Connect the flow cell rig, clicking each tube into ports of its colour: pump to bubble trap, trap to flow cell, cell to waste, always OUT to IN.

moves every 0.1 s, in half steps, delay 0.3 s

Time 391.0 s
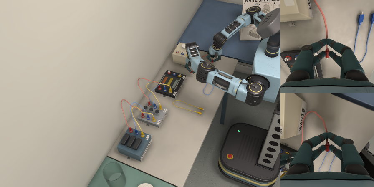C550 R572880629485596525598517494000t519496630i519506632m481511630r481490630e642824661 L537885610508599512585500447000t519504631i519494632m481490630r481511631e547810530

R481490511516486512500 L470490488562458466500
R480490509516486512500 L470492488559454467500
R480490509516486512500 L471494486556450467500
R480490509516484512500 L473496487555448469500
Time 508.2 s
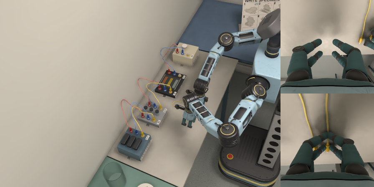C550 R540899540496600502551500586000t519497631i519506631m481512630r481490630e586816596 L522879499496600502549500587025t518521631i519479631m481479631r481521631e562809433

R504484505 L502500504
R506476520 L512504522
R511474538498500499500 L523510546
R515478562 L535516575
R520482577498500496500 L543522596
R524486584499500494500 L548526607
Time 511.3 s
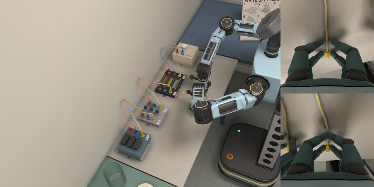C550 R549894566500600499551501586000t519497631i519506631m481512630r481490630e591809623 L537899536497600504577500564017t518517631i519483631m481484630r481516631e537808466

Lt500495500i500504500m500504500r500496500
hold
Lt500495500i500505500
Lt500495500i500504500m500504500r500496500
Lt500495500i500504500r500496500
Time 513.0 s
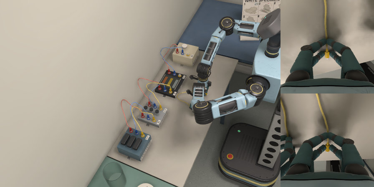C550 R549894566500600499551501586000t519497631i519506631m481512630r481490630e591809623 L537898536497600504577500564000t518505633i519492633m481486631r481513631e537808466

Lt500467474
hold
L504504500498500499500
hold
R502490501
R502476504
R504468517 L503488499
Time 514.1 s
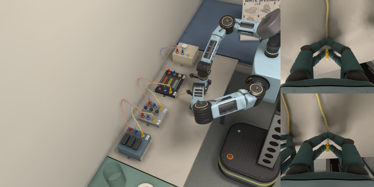C550 R550891567500600499551501586000t519497630i519506631m481511630r481490630e592807624 L537898535497600504577500564000t518503632i519493632m481489630r481510630e537808466

R507518566461470494500 L495418544523498472500
R503516562455468500500 L494430546532500468500
R501514558451468507500 L496436547541500469500
R503508554448472514500 L495442544552500471500
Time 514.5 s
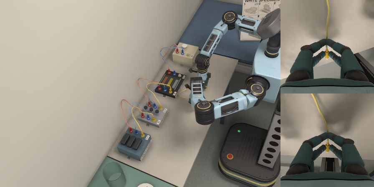C550 R551890578503599489543509590000t519497630i519506631m481511630r481490630e598807634 L537885539505599509577491564000t518503632i519493632m481489630r481510630e538804463

R502502553446474525500 L495444544558500476500
R501494555449480536500 L495444544562500480500
R499490557451484547500 L496446543566496485500
R499484557455490556500 L496446543572492491500e529526454
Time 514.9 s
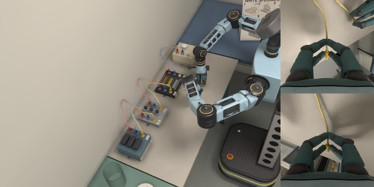C550 R551892586504592461525536590000t519497630i519506631m481511630r481490630e608816646 L536874548522592533572462558000t518503632i519493632m481489630r481510630e540805458

R499480557461496565500 L495446544575488498500
R499476557471506572500 L496448547576482508500
R501472555480514575500 L496450552573474516500
R499470554490524572500 L494458553567466521500
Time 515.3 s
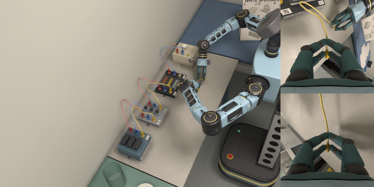C550 R550890595485576437504565576000t519497630i519506631m481511630r481490630e625824655 L535864556528570565567437539000t518503632i519493632m481489630r481510630e545810451

R501470550497532567500 L493466555559460523500
R500470548505538560500 L491478556549456527500
R499470542508544550500 L490488557539454527500
R499470539508548543500 L490496557532454528500e472538548
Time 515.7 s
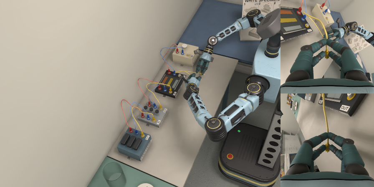C550 R549885604452555432481569570000t519497630i519506631m481511630r481490630e644830660 L534855566511539591569431521000t518503632i519493632m481489630r481510630e549815445

R498472537507550538500 L490504557525452528500e464540565
R497472534507550533500 L488516556521450527500
R496470533509550530500e520498498 L486526555516448527500
R493468533511552528500 L485536557512444526500
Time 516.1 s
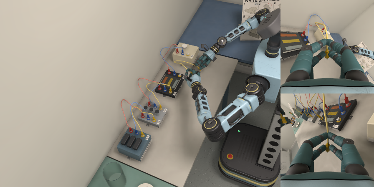C550 R548880613423539451481560578000t519497630i519506631m481511630r481490630e658830660 L530853576482517597574437525000t518503632i519493632m481489630r481510630e547820448

R492468535508556529500 L483542560506440528500
R491466540511558528500 L482548565497440534500
R489464543515556529500 L481554571486440541500
R488460542527548524500 L480554575471450546500
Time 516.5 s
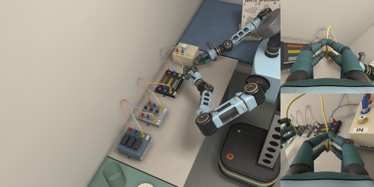C550 R546874620406526478495553584000t519497630i519506631m481511630r481490630e663830660 L526857585452504588573446542000t518503632i519493632m481489630r481510630e541830463

R484460540540536516500 L479554577455460548500
R482460536553522506500 L482554569449472539500
R481462530563512498500 L484554559451478528500
R480462532563510495500 L491544540463484517500
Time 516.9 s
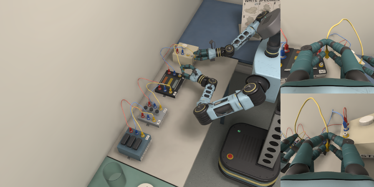C550 R545869627401513507512547588000t519497630i519506631m481511630r481490630e661834659 L521865595429497570566464566000t518503632i519493632m481489630r481510630e541843487

R479460536554512501500 L498526522
R479464536537512505500
R483472530 L502502501497500501500
R490482520
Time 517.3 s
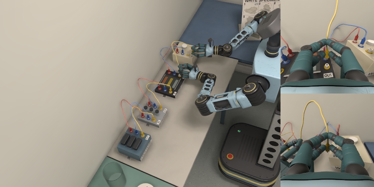C550 R541862634403507522522512597000t519497630i519506631m481511630r481490630e657834659 L517875606419500558558498581000t518503632i519493632m481489630r481510630e545846504

R496490510
hold
hold
L501498498500500500500
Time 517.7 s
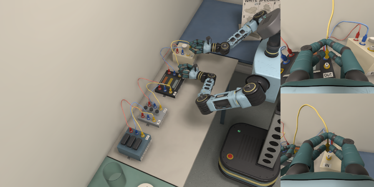C550 R538858639403502526526501597000t519497630i519506631m481511630r481490630e656833659 L517876607418501557557500582000t518503632i519493632m481489630r481510630e546846506

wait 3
R500498496 L502498497
L500498496
hold
R500498496
hold
hold
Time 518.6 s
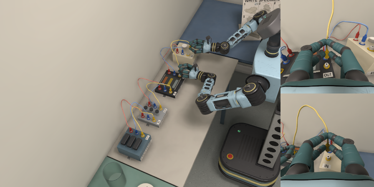C550 R538857640404502526526501596000t519497630i519506631m481511630r481490630e655833659 L517876607418501558558500582000t518503632i519493632m481489630r481510630e546846506

L501500498
L498508499
L496516500
L496518500
L494518501
L496520500
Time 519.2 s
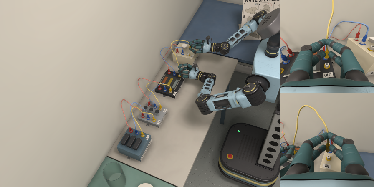C550 R538857639404502526526501596000t519497630i519506631m481511630r481490630e655833659 L517876607418501557557500582000t518503632i519493632m481489630r481510630e546846506

L498524499
L501524498
L501520498
L502514497
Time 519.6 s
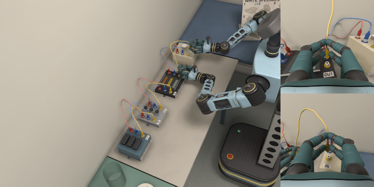C550 R538857639404502526526501596000t519497630i519506631m481511630r481490630e655833659 L516879607418501558558500582000t518503632i519494632m481489630r481510630e547848507

L502510497
L503506495
L505504496
L506506494499500497500
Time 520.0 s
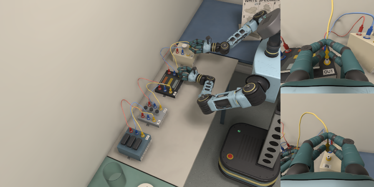C550 R538857639404502526526501596000t519497630i519506631m481511630r481490630e655833659 L516883607418501558558500582000t518503632i519494632m481489630r481510630e549849508

L507506493
L506508494
L506512494
L505518496
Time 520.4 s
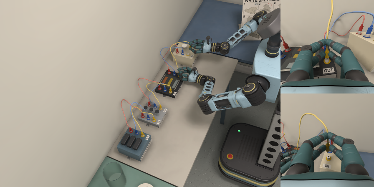C550 R538857639404502526526501596000t519497630i519506631m481511630r481490630e655833659 L516884607418501558558500582000t518503632i519493632m481489630r481510630e549849508

L503522495
L502526497
L502528497
L502522497
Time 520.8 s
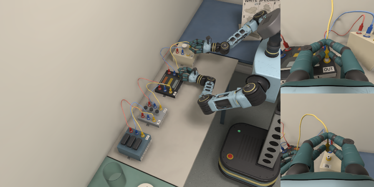C550 R538857639404502526526501596000t519497630i519506631m481511630r481490630e655833659 L517884607418501557557500582000t519503632i519493632m481489630r481510630e549850508

hold
hold
hold
L502510497
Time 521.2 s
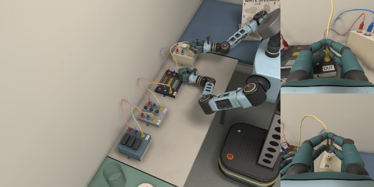C550 R538857639404502526526501596000t519497630i519506631m481511630r481490630e655833659 L517886607418500557557500582000t519503632i519493632m481489630r481510630e550851509

L502500497
L502496497
L502492497
hold
hold
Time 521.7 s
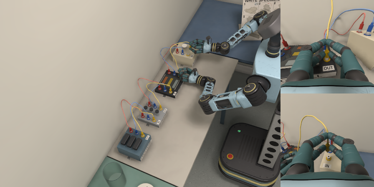C550 R538857639404502526526501596000t519497630i519506631m481511630r481490630e655834659 L517886607418501557557500582000t519503632i519493632m481489630r481510630e550850509

hold
hold
hold
L502498497
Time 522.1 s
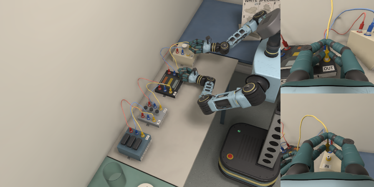C550 R538857640404502526526501596000t519497630i519506631m481511630r481490630e655833659 L517885607418502557558500582000t518503632i519493632m481489630r481510630e549850508

hold
hold
hold
Lt500469476i500543461m500539469r500461469
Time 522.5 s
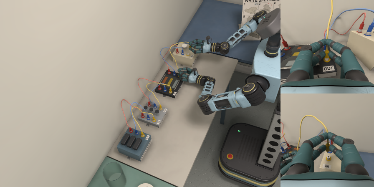C550 R538857640404502526526501596000t519497630i519506631m481511630r481490630e655833659 L517885607418502557557500582000t518503632i519493632m481489630r481510630e549850508

Lt500482487i500529478m500528483r500473483
Lt500503497i500504495m500507497r500494497
Lt500513499i500490499m500495501r500506501
Lt500514500i500488500m500494501r500507501
Li500488501m500495501r500506501
Lt500504501i500495501r500503501
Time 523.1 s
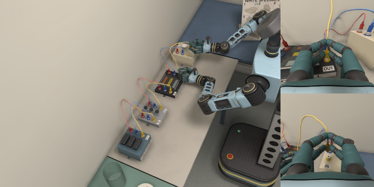C550 R538857639404502526526501596000t519497630i519506631m481511630r481490630e655833659 L517885607418502557558500582000t518505631i519494631m481488630r481511630e549850508

Lt500500501m500499500
R498500499 L507496493i500501500
R493504500502502501500 L522488483t500499500i500501500r500499500
R486510503502506504500 L540480471t500503500i500497500m500496500r500503500
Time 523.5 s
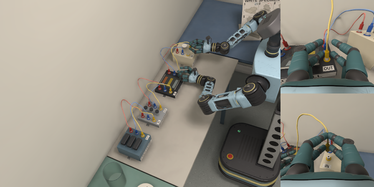C550 R538857639404502526526501596000t519497630i519506631m481511630r481490630e655833659 L517885607418502558558500582019t518518631i519482631m481483631r481517631e549850508

R480520506503512507500 L561472460
R480528506505512508500 L571468460t500503500m500497500
R486528503504510505500 L568468465
R496524500 L555472473i500499500
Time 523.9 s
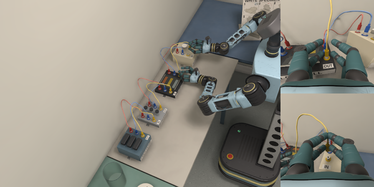C550 R537858640404501527527500596000t519497630i519506631m481511630r481490630e654834659 L520884605418502558558500582019t518518631i519482631m481482631r481518631e548850506

L540480483
L524488489
hold
hold
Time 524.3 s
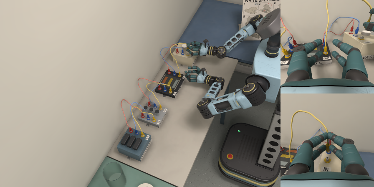C550 R534863641406497533533500594000t519497630i519506631m481511630r481490630e650839657 L531879599418503558558500582025t518521631i519480631m481479631r481520631e548850501

hold
R498508499
R498516499
R498520499
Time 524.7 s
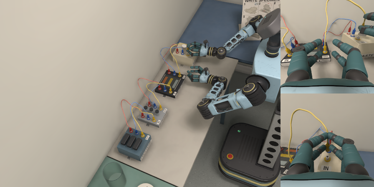C550 R534863641406497533533500594000t519497630i519506631m481511630r481490630e650839657 L533877598418502558558500582025t518521631i519479631m481479631r481520631e548851501

R501520498
R501516498
R501514498
R500510496
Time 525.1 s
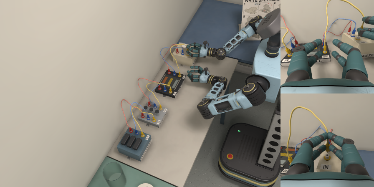C550 R534866641406497533533500594000t519497630i519506631m481511630r481490630e649840656 L533877598418502557558500582025t518521631i519479631m481479631r481520631e548851501

R500508496498500499500
R503506495498500496500
R503506495496500491500
R503508495
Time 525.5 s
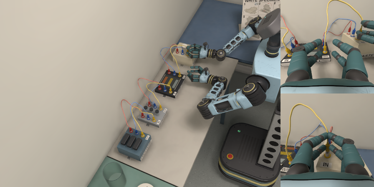C550 R534868641406497533533500594000t519497630i519506631m481511630r481490630e649842656 L533877598418502558558500582025t518521631i519479631m481479631r481520631e548851501

R503512495
R503518495
R502524497
R500528496
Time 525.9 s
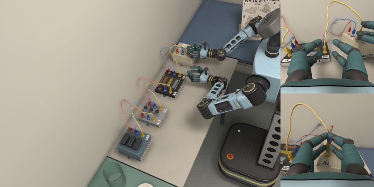C550 R534869641406501533533500594000t519497630i519506631m481512630r481490630e649841656 L533877598418502558558500582025t518521631i519479631m481479631r481520631e548851501

R500530496 L500500500
R499524497
hold
hold
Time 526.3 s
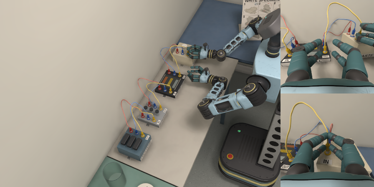C550 R534871641406500533533499594000t519497630i519506631m481512630r481491630e649842655 L534877598418502558558500582025t518521631i519479631m481479631r481520631e548851501

hold
R501510498
R501500498
R499494497
R501492498
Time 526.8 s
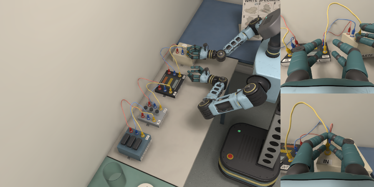C550 R534871641406500534534499594000t519497630i519506631m481512630r481491630e648842655 L534877598418502558558500582025t518521631i519479631m481479631r481520631e548851501

R501492498
hold
hold
hold
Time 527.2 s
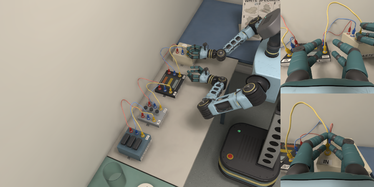C550 R534870641406502533533500594000t519497630i519506631m481512630r481490630e649842656 L533877598418502558558500582025t518521631i519479631m481479631r481520631e548851501

hold
R502498497
hold
hold
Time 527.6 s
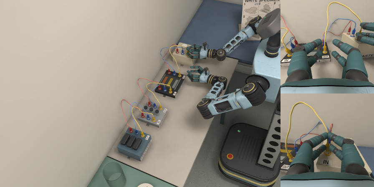C550 R534870641406502533533500594000t519497630i519506631m481512630r481490630e649841656 L533877598418502557558500582025t518521631i519479631m481479631r481520631e548851501

hold
Rt500529478i500458462m500460469r500539469
Rt500517489i500471479m500472483r500527483
Rt500497498i500496495m500493497r500505497
Rt500486500i500510499m500505501r500493501
Rt500486501i500512500m500505501r500493501
Ri500510501m500505501r500493501
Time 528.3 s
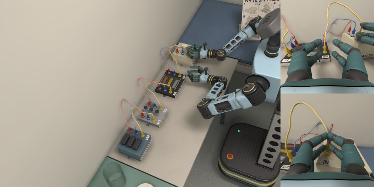C550 R534870641406502533533500594000t519497630i519506631m481512630r481490630e649841656 L533877598418502558558500582025t518521631i519479631m481479631r481520631e548851501

Rt500497501m500503501r500497501
Rm500501500
R510496495r500501500
R531486489i500500501
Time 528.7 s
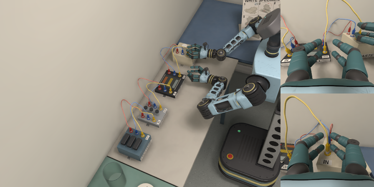C550 R534870641406502533533500594014t519484631i519515630m481516631r481485630e649841656 L534877598418502558558500582025t518521631i519479631m481479631r481520631e548851501

R555474488t500490500i500510501m500510500r500491500
R579462503t500486500i500514500m500514500r500486500
R595454522i500512500
R600450545
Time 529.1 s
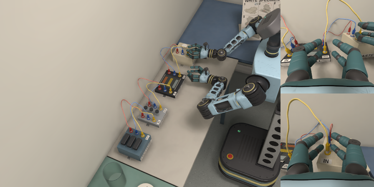C550 R536869641406502533533500594019t519483631i519517631m481517631r481483631e650841656 L533877598418502558558500582025t518521631i519479631m481479631r481520631e548851501

R599452553
R592456554
R578462545
R553474532
